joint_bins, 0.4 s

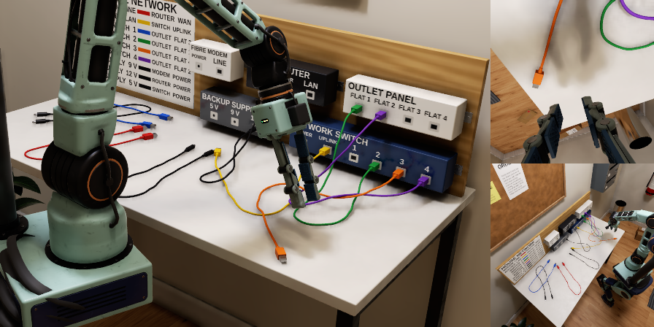R joints -16 4 -15 125 -31 50 97, 411 -110 916, 10 -41 -91, 97 23 1, 32. Torso joints 228. Base. Camera -345 -1007 1492, 52 75 -41, 83 -55 4

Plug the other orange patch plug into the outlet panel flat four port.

128 134 125 129 135 142 176 59 128 128 128 128
